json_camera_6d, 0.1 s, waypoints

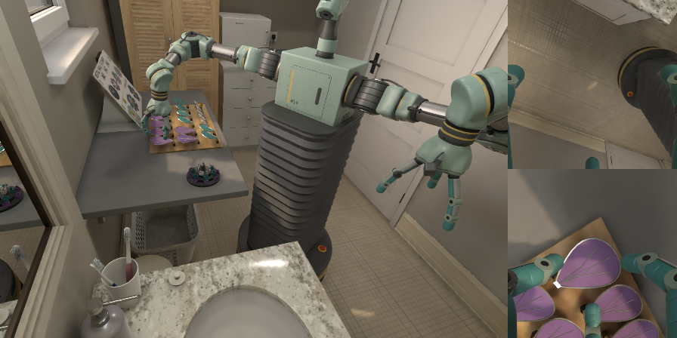R -396 -153 1136, -20 82 54, -73 -49 47, 67, tips 0 -42 147, 36 21 147, -36 21 147. L 372 63 607, -9 81 58, -95 -24 19, 142, tips 0 82 147, 71 -41 147, -71 -41 147. Base. Camera 645, 9 -81 -58
{"right": {"position": [-0.396, -0.153, 1.136], "rotation": [-0.653, 0.304, -0.693, -0.731, -0.491, 0.473], "gripper": 0.067, "thumb": [0.000, -0.042, 0.147], "index": [0.036, 0.021, 0.147], "middle": [-0.036, 0.021, 0.147]}, "left": {"position": [0.372, 0.063, 0.607], "rotation": [-0.294, 0.532, -0.794, -0.952, -0.240, 0.191], "gripper": 0.142, "thumb": [0.000, 0.082, 0.147], "index": [0.071, -0.041, 0.147], "middle": [-0.071, -0.041, 0.147]}, "base": [0.000, 0.000, 0.000]}

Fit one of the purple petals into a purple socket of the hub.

{"right": {"position": [-0.400, -0.141, 1.146], "rotation": [-0.657, 0.302, -0.691, -0.729, -0.489, 0.479], "gripper": 0.067, "thumb": [0.000, -0.042, 0.147], "index": [0.036, 0.021, 0.147], "middle": [-0.036, 0.021, 0.147]}, "left": {"position": [0.372, 0.064, 0.607], "rotation": [-0.295, 0.539, -0.789, -0.951, -0.243, 0.190], "gripper": 0.142, "thumb": [0.000, 0.082, 0.147], "index": [0.071, -0.041, 0.147], "middle": [-0.071, -0.041, 0.147]}, "base": [0.000, 0.000, 0.000]}
